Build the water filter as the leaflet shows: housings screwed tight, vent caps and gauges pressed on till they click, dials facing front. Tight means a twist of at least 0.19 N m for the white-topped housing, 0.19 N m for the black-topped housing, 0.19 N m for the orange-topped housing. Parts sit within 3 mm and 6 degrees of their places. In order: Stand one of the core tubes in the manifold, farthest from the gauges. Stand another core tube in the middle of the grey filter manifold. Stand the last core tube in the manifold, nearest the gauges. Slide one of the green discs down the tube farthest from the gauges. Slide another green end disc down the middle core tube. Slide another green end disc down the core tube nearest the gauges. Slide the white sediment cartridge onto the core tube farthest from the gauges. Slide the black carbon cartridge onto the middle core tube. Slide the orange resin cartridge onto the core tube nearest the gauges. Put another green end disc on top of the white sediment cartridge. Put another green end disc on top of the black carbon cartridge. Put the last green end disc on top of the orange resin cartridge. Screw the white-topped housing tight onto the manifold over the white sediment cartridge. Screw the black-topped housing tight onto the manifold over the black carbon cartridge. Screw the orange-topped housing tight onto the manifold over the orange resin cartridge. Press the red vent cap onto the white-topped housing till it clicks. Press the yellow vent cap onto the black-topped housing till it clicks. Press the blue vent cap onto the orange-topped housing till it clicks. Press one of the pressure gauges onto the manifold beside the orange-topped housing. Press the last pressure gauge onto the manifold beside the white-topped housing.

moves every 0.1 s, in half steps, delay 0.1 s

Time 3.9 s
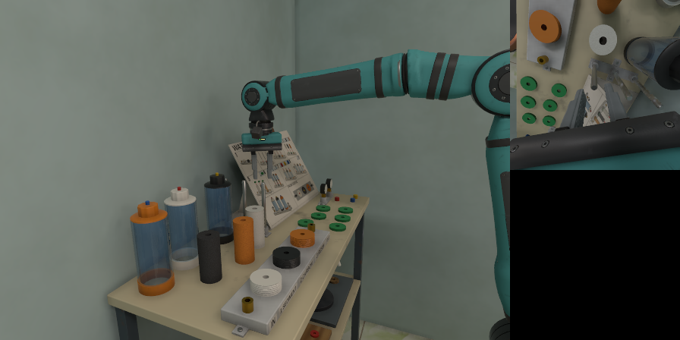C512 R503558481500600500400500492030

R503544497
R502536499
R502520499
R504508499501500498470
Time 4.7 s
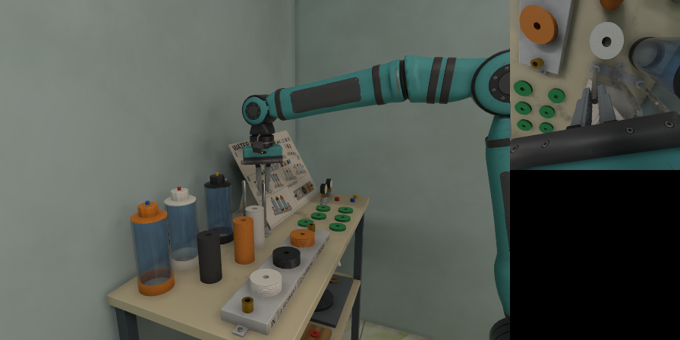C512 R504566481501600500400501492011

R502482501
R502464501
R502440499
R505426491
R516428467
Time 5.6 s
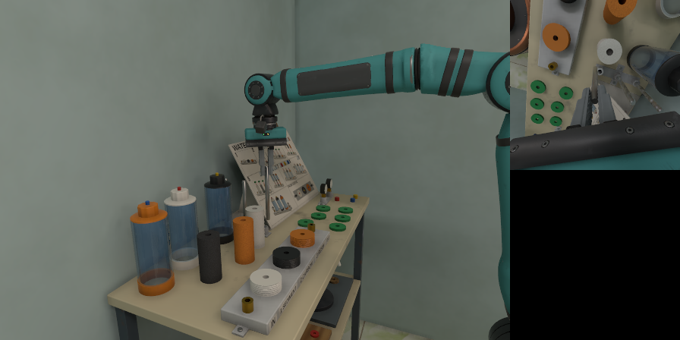C512 R507552473501600500400501492011

R522486342
R504488338498502499500
R489488338
R478488339
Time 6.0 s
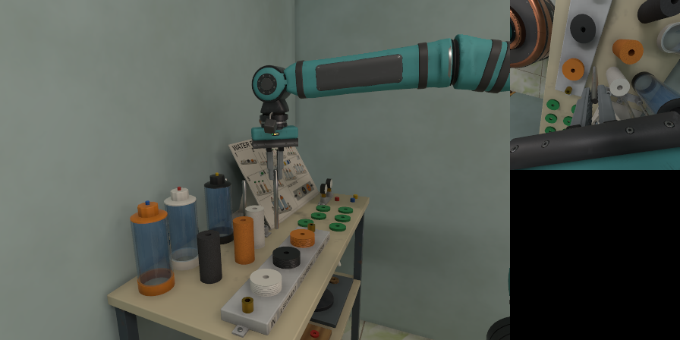C512 R511550448501600501400501492011

R472486340
R469486343
R467488349499502502500
R472496369
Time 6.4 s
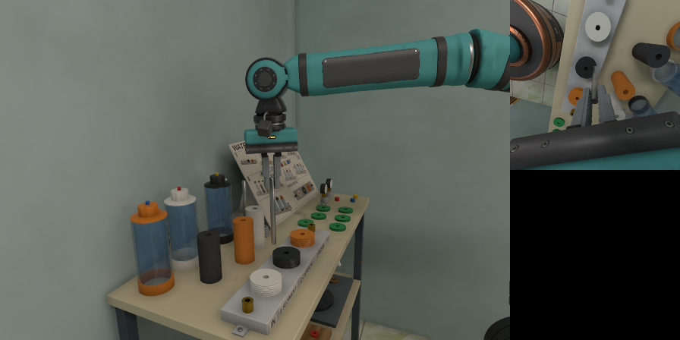C512 R507548422501600501400501493011

R477506395
R487518431
R492526462
R499520483
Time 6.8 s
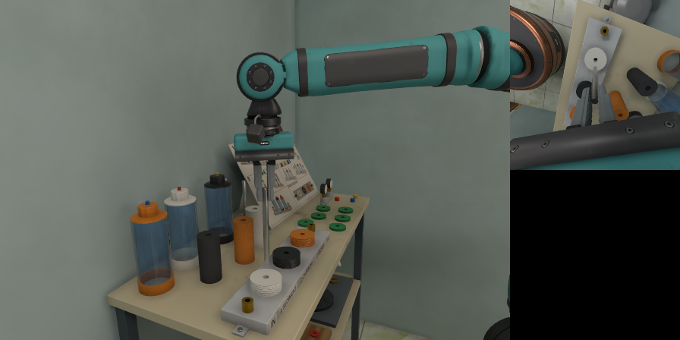C512 R503549403501600501400501494011

hold
R502502499
hold
hold
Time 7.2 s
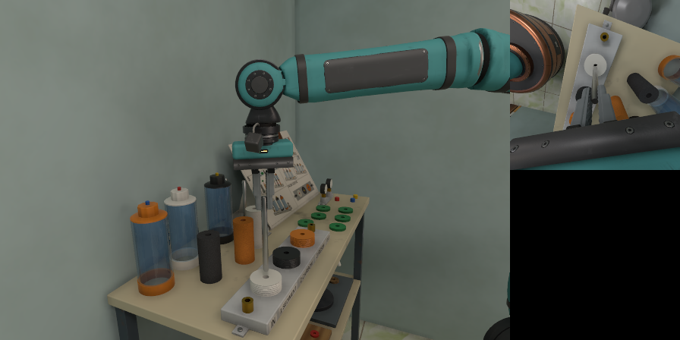C512 R503552401500600501400500494011

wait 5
R502498501
R502500499
R502502499
R502504499
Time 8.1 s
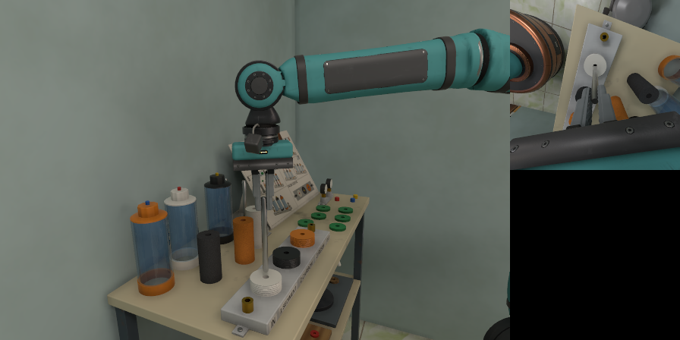C512 R503552401500600501400501494011

R502512499
R502520501
R502528501
R504532501
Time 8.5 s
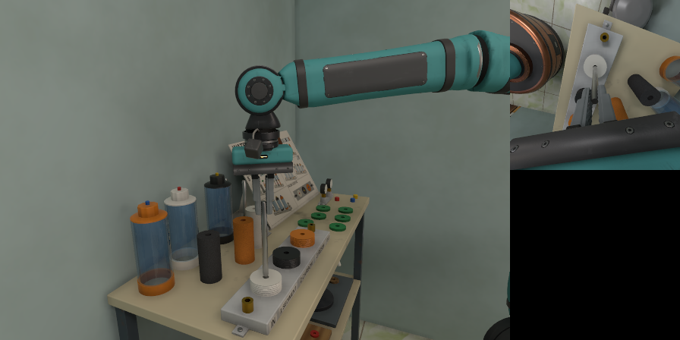C512 R502555401501600501400501494011

R504532501
R504528499
R504518499
hold
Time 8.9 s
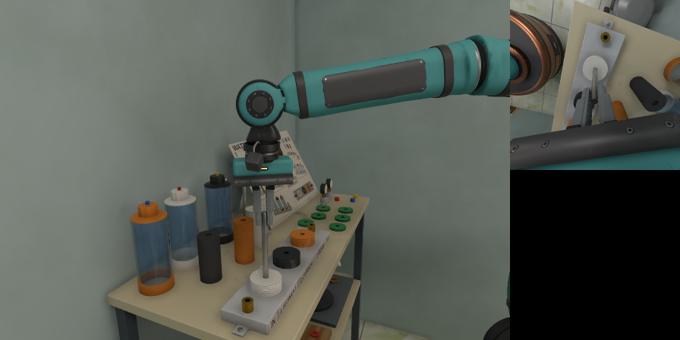C512 R503560401500600500400500494011

R502500501
R502498501
hold
hold
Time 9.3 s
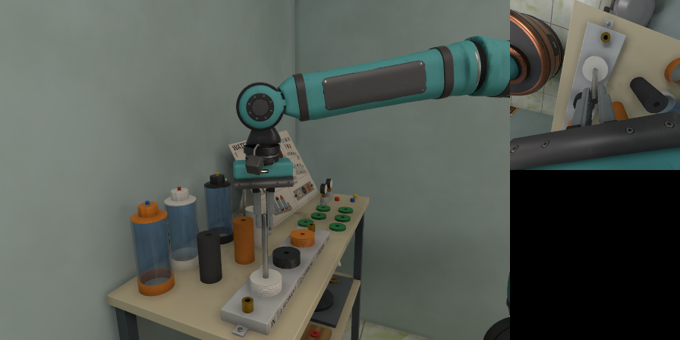C512 R503561401500600501400500494011

R502498501500500500517
hold
hold
hold
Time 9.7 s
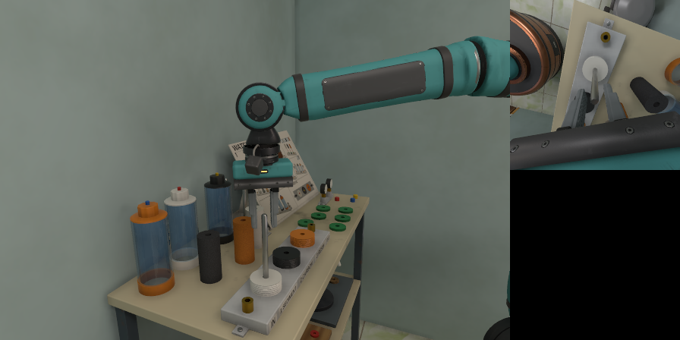C512 R502561401501600501400501494028

R504488501
R504472501
R503454505
R502440515500502500500
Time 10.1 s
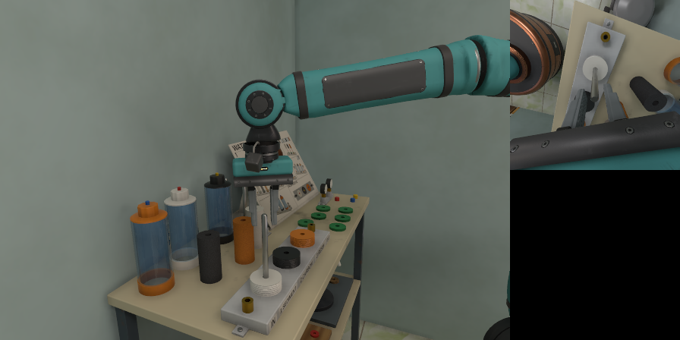C512 R503559401501600501400501494028

R495444544500504500503
R490458585500508500500
R485476621500512500500
R482488645500516500500
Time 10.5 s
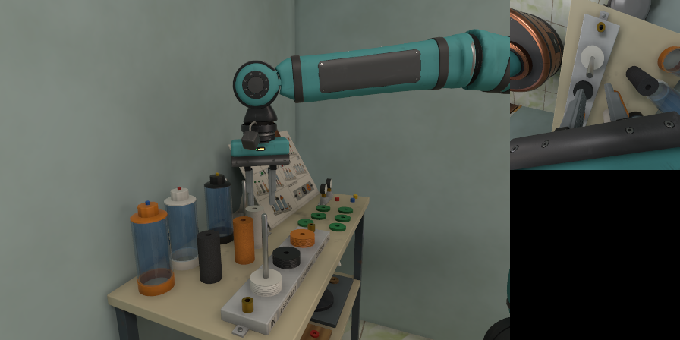C512 R501551410501600500400501497031

R481494655500518500500
R480498661500518500500
R480500661500518500500
R479500663502518501500
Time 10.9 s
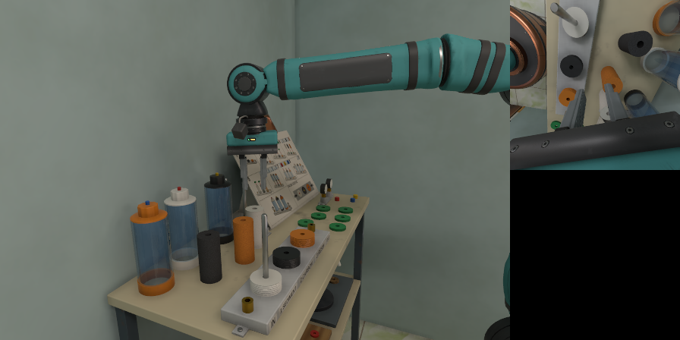C512 R497550438501600499400501507031

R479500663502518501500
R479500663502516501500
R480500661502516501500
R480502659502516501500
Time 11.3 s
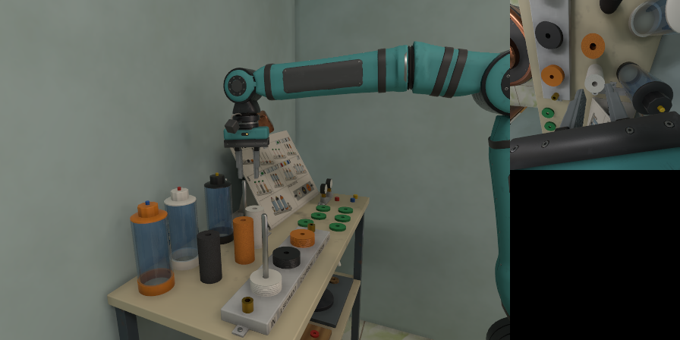C512 R493551461501600499401501516031

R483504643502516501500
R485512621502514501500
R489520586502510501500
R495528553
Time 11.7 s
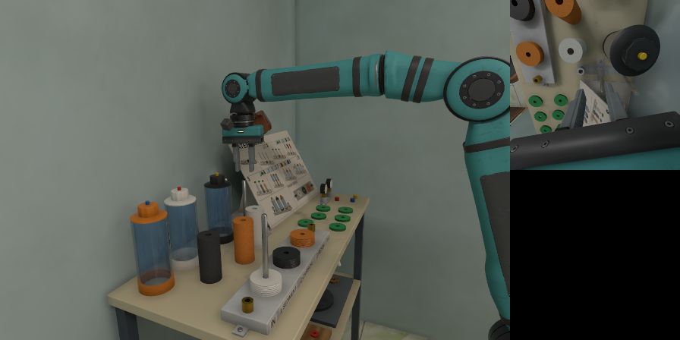C512 R490552483501600499403501524031

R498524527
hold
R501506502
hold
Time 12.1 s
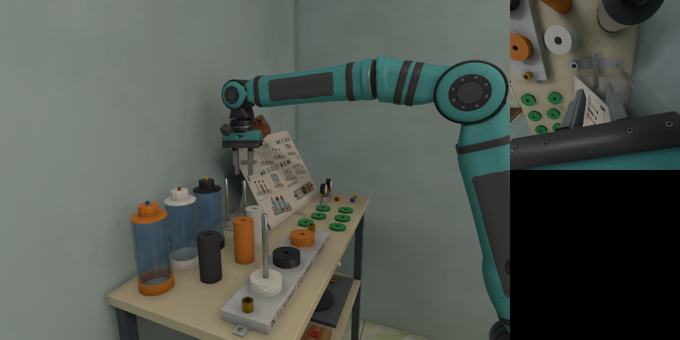C512 R489556488500600500403500525031

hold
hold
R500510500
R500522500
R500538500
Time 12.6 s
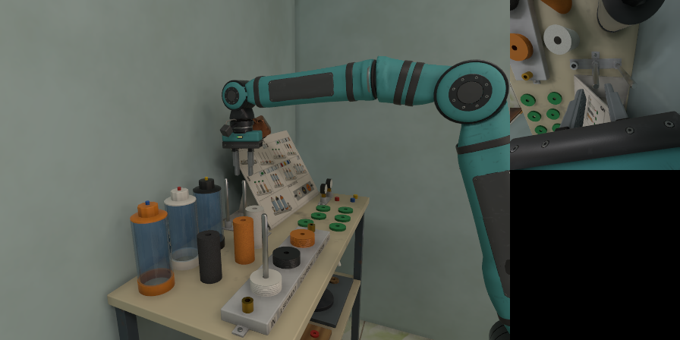C512 R489556488500600500403500525031

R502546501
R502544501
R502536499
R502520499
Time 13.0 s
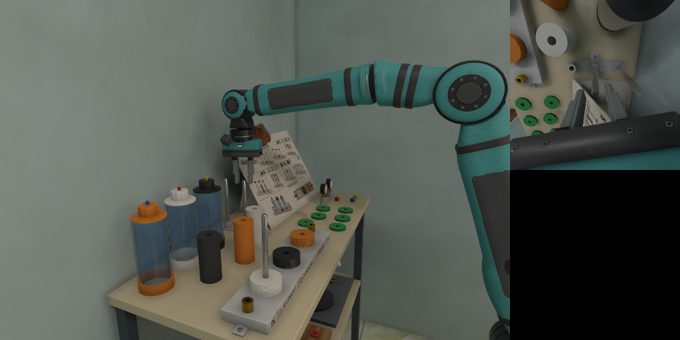C512 R489563488501600500403501525031

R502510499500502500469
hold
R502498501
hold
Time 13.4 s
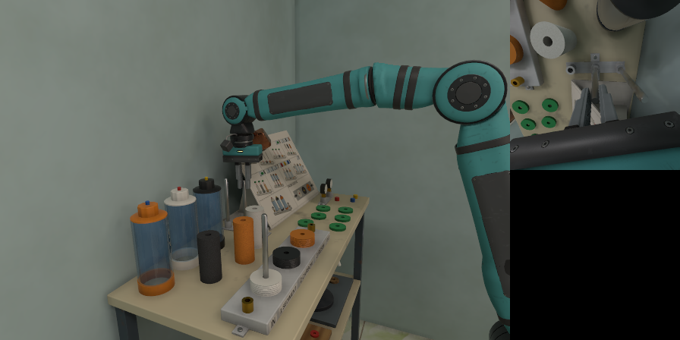C512 R489566488501600500403501526011

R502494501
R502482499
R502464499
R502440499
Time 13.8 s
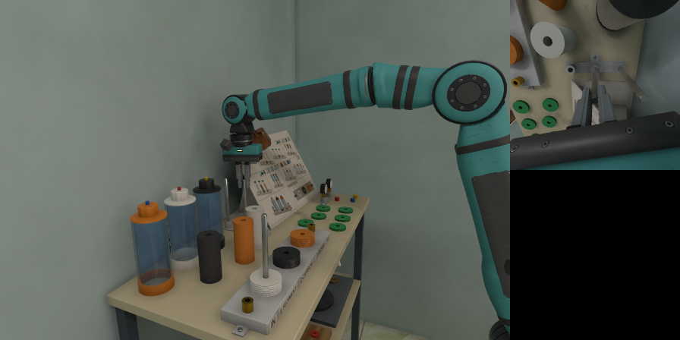C512 R489564488501600500404501526011

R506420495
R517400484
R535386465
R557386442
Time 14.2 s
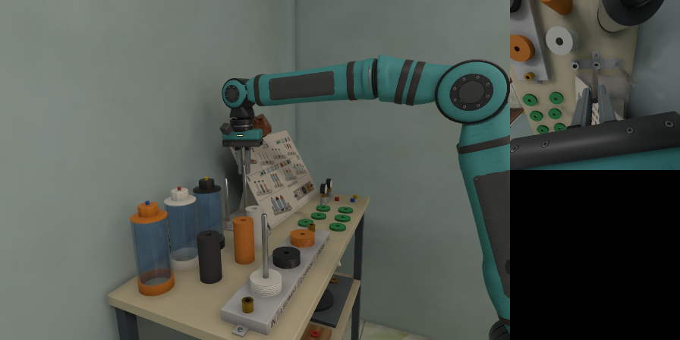C512 R491550486501600500404500526011

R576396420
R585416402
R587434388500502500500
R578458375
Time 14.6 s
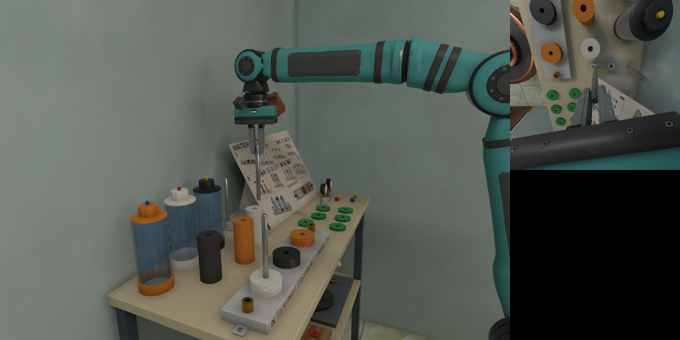C512 R502537474500600500404500526011

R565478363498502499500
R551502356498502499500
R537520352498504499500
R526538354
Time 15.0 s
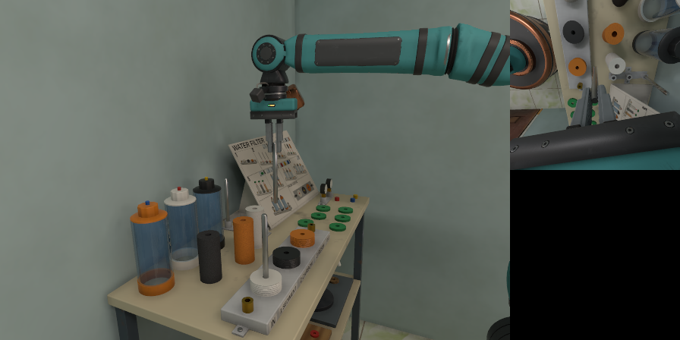C512 R512534452500600501404500528011

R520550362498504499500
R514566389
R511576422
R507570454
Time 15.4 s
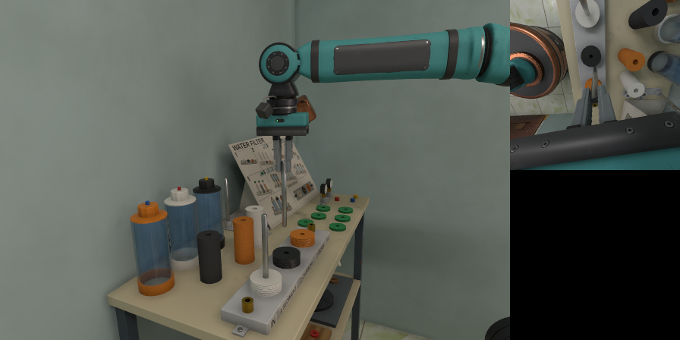C512 R515544430501600500405501530011

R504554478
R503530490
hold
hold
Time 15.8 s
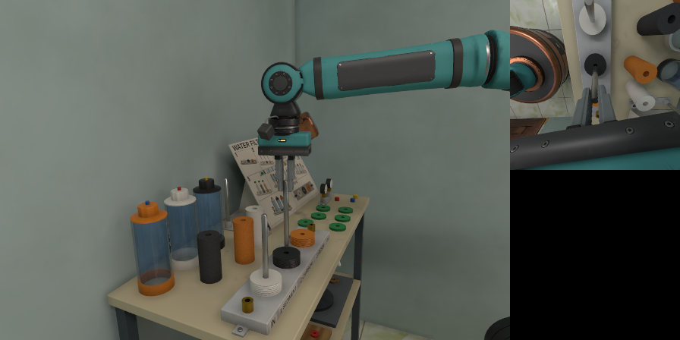C512 R516551427501600500405501530011

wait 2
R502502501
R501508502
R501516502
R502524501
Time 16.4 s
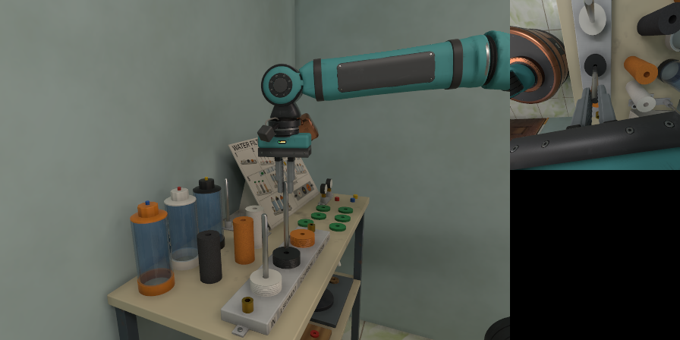C512 R516552427501600500405501530011

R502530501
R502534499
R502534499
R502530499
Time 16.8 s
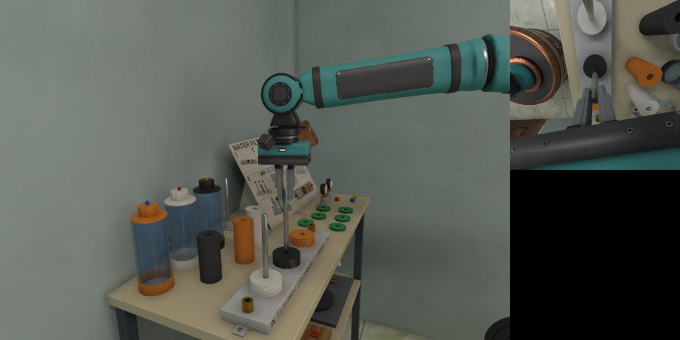C512 R515557427501600500405501530011

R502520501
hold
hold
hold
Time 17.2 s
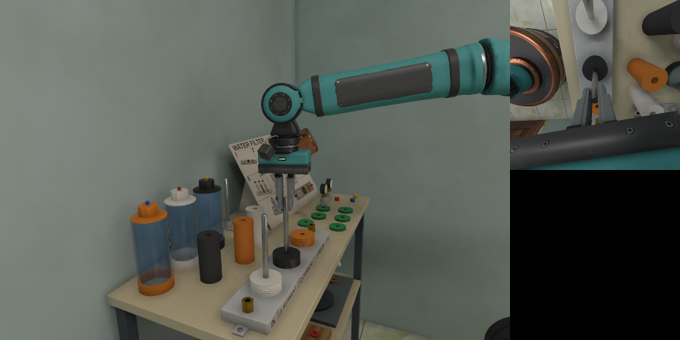C512 R515561427501600500405501530011

R502500499502500501517
hold
hold
hold
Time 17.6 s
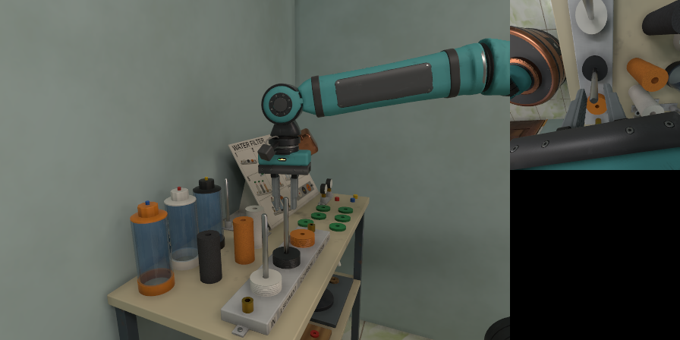C512 R515561427501600500405501530028

R502486501
R502470501
R498446506498504501500
R494424515495510503500
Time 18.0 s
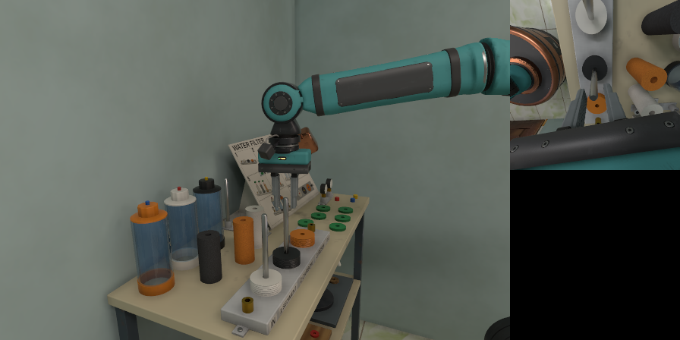C512 R515559427500600500405500530028

R479420537490528505503
R458432571483550508500
R437456602478574512500
R421480627474590517500
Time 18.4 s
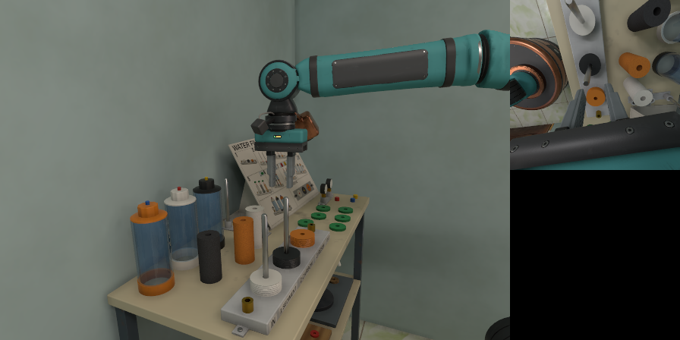C512 R512548432498600496409500542031

R413498639474598524500
R410506649477600529500
R409508653482602532500
R408508656487602536500
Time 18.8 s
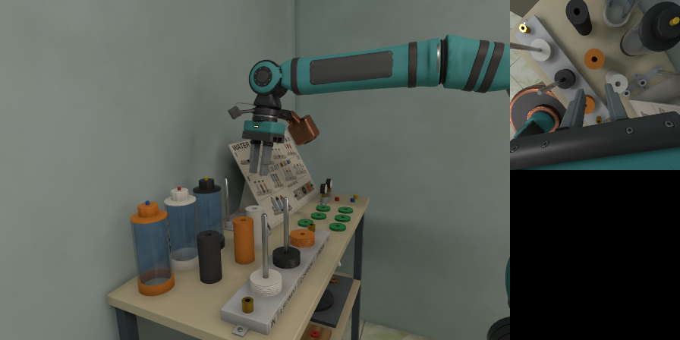C512 R496547457479597486448501586031

R411510655493602538500
R413508654498600537500
R423510640502590534500
R436514619504574528500
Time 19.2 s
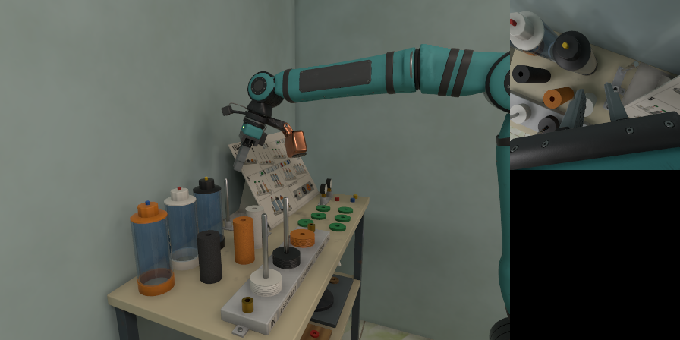C512 R481549482456590501503501600031

R454522585506554521500
R473528548504532514500
R489526524504516507500
R498518508
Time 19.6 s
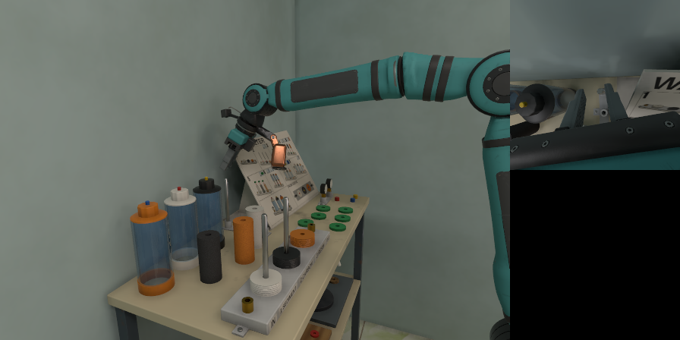C512 R474552495449585516531501595031

hold
hold
hold
hold
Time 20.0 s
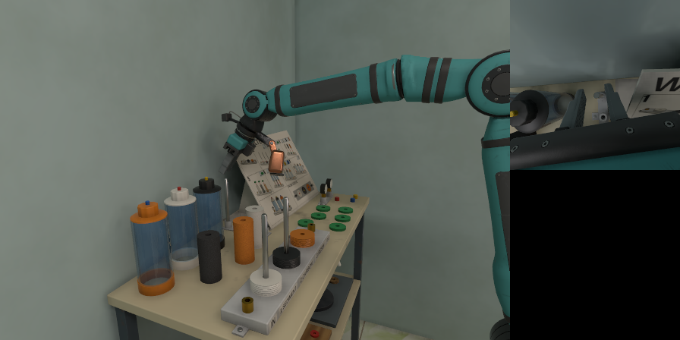C512 R474555496449584518534500594031

hold
hold
R501498498
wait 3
R502508499
R502522499
R502538499
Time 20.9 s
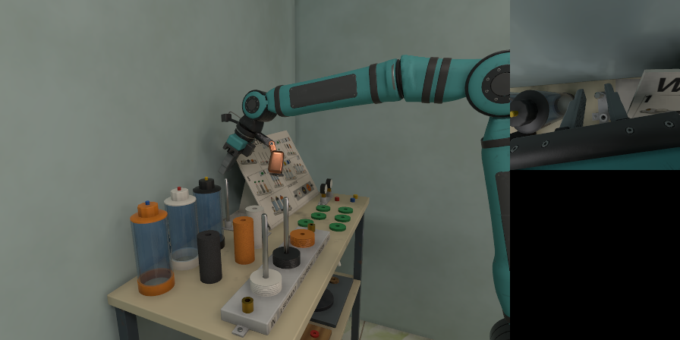C512 R473555496449584518533500594031

R501546498
R501542498
R502534499
R502520499
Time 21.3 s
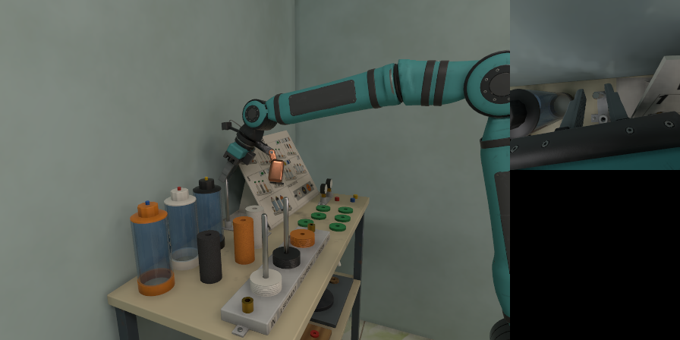C512 R473562496449584518533500594031

R502508499500500500469
hold
hold
hold
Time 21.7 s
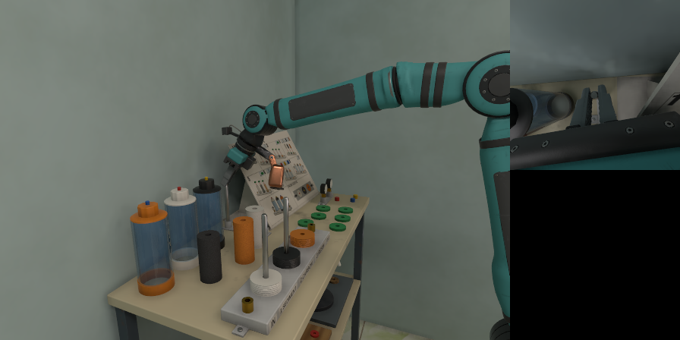C512 R473565496449584518533500594011

R502496501
R502480501
R502462499
R505438497
R510424495
